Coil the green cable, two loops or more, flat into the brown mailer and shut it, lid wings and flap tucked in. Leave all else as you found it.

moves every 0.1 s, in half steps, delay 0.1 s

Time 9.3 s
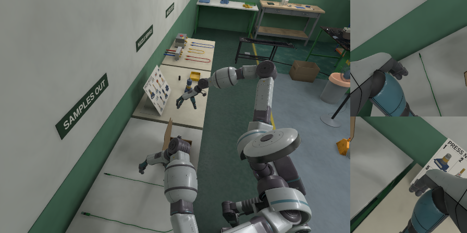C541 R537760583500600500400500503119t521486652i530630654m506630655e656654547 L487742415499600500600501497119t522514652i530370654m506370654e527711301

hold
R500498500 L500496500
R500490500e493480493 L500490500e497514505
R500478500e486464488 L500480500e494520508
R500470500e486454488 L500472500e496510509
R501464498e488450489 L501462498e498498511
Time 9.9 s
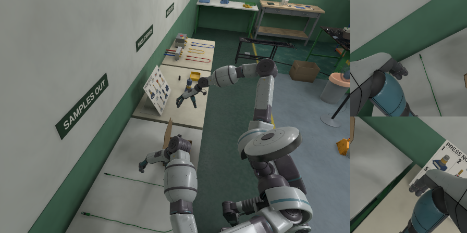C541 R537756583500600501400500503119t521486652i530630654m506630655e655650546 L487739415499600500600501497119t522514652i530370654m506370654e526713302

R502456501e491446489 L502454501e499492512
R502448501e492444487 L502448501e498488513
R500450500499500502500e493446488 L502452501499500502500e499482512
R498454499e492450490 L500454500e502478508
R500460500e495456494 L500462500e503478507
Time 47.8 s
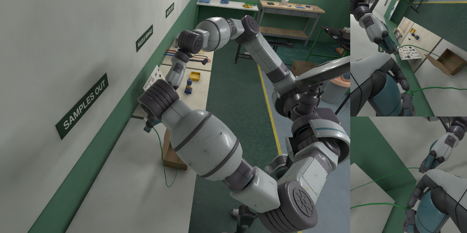C541 R498632438460591510476500403000t523545633i527570635m509555578e601588538 L486632389460591509476500403001t524458634i527428633m509444579e582633312

B474490498
B484495498
hold
hold
hold
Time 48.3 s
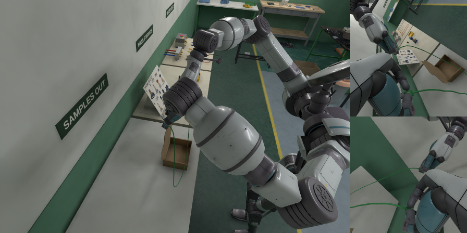C541 R511632442460591510475500403000t523545633i527570635m509555578e615589540 L499632394460591510476500403001t524457634i527428634m509444579e594633315

hold
hold
hold
hold
hold
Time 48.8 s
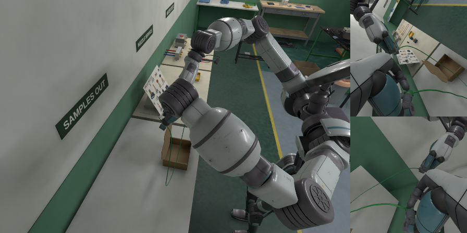C541 R510633441461591510475500403000t523545633i527570635m509555578e614588540 L497633393460591510476500403001t524457634i527428634m509444579e594633315

hold
hold
hold
hold
hold
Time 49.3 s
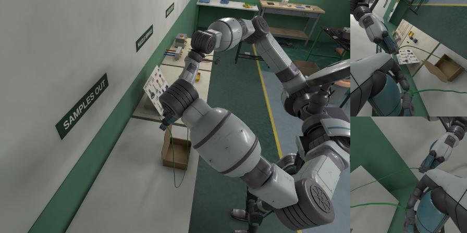C541 R509633441461591510475500403000t523545633i527570635m509555578e614589540 L497633393461591510476500403001t524457634i527428634m509444579e594633315

hold
hold
hold
Lt503487492i501508496
hold
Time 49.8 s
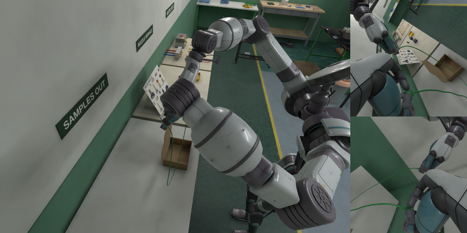C541 R510633441461591510475500403000t523545633i527570635m509555578e614589540 L498633393460591510476500403001t524457634i527428634m509444579e594633315

hold
hold
hold
hold
hold
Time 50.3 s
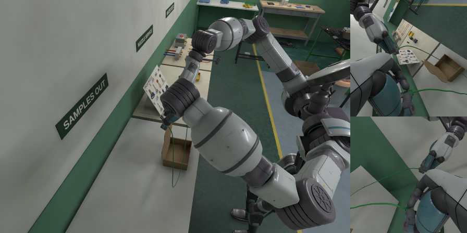C541 R510633441461591510475500403000t523545633i527570635m509555578e614588540 L498633393460591510476500403001t525456633i527427635m509444579e594633315

hold
hold
hold
hold
Lt502489494i502510495
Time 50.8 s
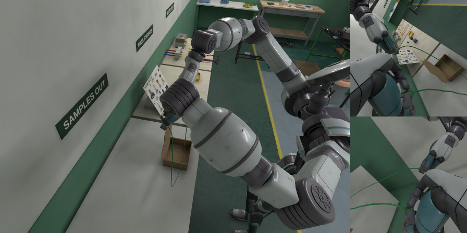C541 R510633441461591510475500403000t523545633i527570635m509555578e614589540 L498633393460591510476500403001t525456633i527427635m509444579e594633315

hold
hold
hold
hold
R501500503i503487492 L501500503
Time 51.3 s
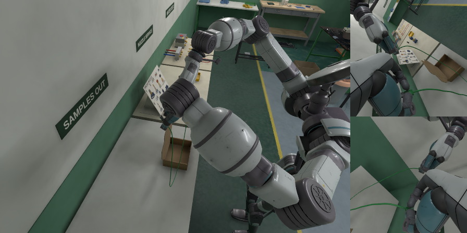C541 R510633441461591510475500403000t523545633i527570635m509555578e614589540 L498633393460591510476500403001t525456633i527427635m509444579e594633315

R500500507 L502500508
R500500514 L500500517
R498500525 L500500529
R498500535500498500500i501490494 L500502539
R498502549t502514493i500494498e507510532 L501502552500498500500
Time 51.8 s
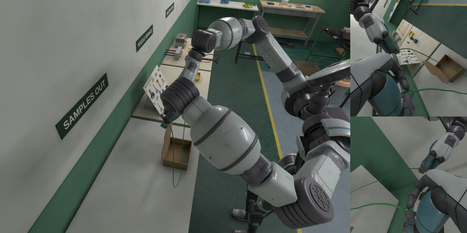C541 R510633444461591510475500403000t524543635i530565632m509555578e615589543 L498633396460591510476500403001t525456633i527427635m509444579e593633316

R497502558i499498502e513510538 L499500565
R496500570500498500500t501510494i499500503m500500501e514516546 L502500579500498500500
R496500580t501508495i499500502m500500503e514522551 L502502589500498500500e476484535
R494502590500498500500t501508496i500497500e518524556 L501502598500498500500e476482539
R495502593500496500500m500500502e519526554 L501500602502498501500e472482544
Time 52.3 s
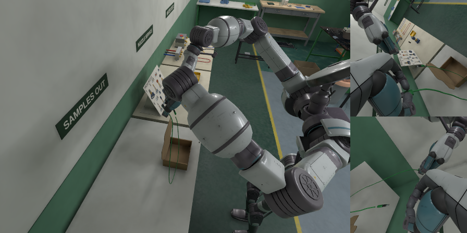C541 R509633461460591510477500403000t524548633i529564632m509555580e618593554 L498634414461592509477500403001t525456633i527427635m509444579e588630323

R496502563t502508496i501496499m500500501 L500502568
R499500523t502509495i501495498 L500500524
Rt502510495i501494498
Rm500500499
Rt501505497i500498500m500500497
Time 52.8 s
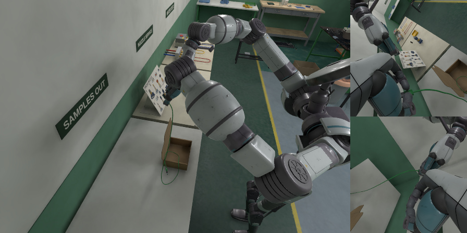C541 R508634475460591508479500402000t524549633i529564633m509555582e621597562 L498634430460591509478500402001t525456633i527427635m509444579e584628330

Rt501501499i500502501m500500497
Rm500500499
Rt500501498m500500503
Rm500500504
Rm500499504
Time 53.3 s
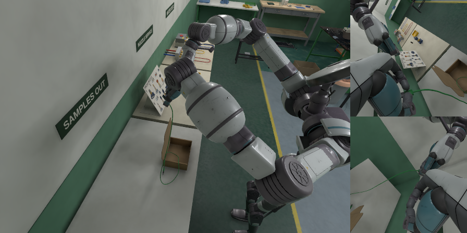C541 R508634474460591509478500402000t524548633i528565634m509555580e621597562 L498634429460591509478500402001t525456633i527427635m509444579e584628329

Rm500499503
Rt501502500
hold
Ri500499500
Rm500500501
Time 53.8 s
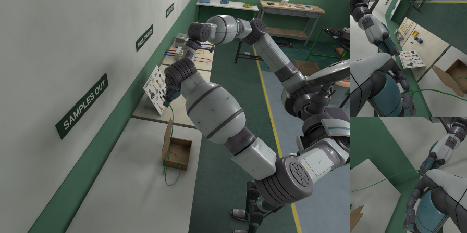C541 R508634473460591509478500402000t524548633i528566634m509554584e621597562 L498634428460591509478500402001t525456633i527427635m509444579e584628329

hold
hold
hold
Rt500502499
R500500500
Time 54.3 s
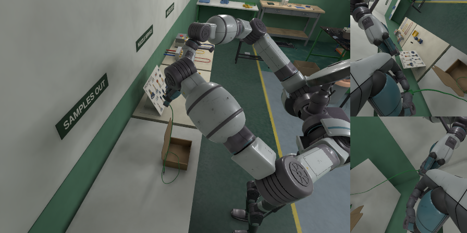C541 R508634474460591509478500402000t524548633i528566634m509554585e621597562 L498634428460591509478500402001t525456633i527427635m509444579e584628329

Lt501489495i502510494
hold
Rt501503499i500498500
hold
hold
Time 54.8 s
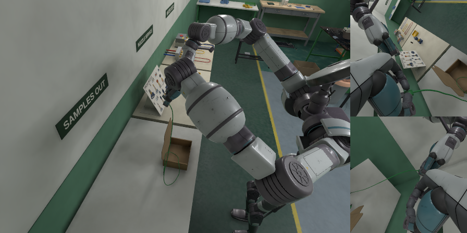C541 R508634474460591509478500402000t524549633i528565635m509554585e621597562 L498634428460591509478500402001t524457633i527427634m509444579e584628329

Rt501502499i500499500
hold
hold
hold
Rt500501499
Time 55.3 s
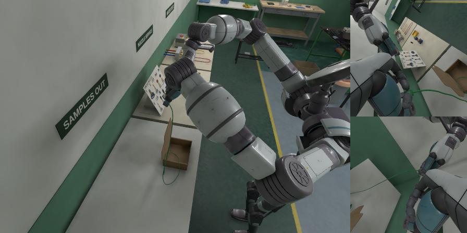C541 R508634474460591509478500402000t524549633i528565635m509554585e621597562 L498634428460591509478500402001t524457633i527427634m509444579e584628329

Ri500500499
R500502500 L499498497
R502510497498504499500t500497499i499505500m500500502 L500486486500494500500
R505520493497510498500t500489500i498513501m500500505 L502470472499486502500
R506526492497514498500t501484501i498517501m500500503 L504452455501478503500
R510530490495516497500t500487501i498514500m500500503 L507438440501474503500
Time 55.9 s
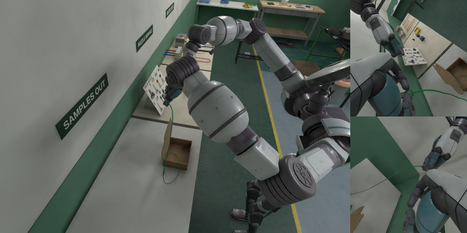C541 R509637473462592509474499404002t524542633i527574635m509554589e621597562 L498630424459591506485500401001t524457634i527427634m509444579e586627328

R511538488493520495500t500493500i499507500m500500504e513482495 L507432432499470504500e535468473
R510544485493522495500 L505432436498470503500e537464477
R510544485495522494500 L506434438498470503500
R510548490495524494500 L504442437498470503500
R507546490493524495500 L502440436499470504500
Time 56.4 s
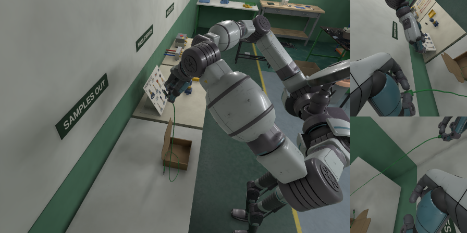C541 R512648469468594511455496411017t524532633i525584635m509554593e624593560 L500612406457590494512499401001t524457634i527427634m509444579e594619322

R508544488493522495500 L505440436499470504500
R509544487493522495500 L510442432498470503500e532472485
R510544485493522495500e501486481 L511444427498470503500e533470486
R512542486495524497500e493496486 L513444424497472505500
R511548488495524494500e490502490 L513450424494474505500
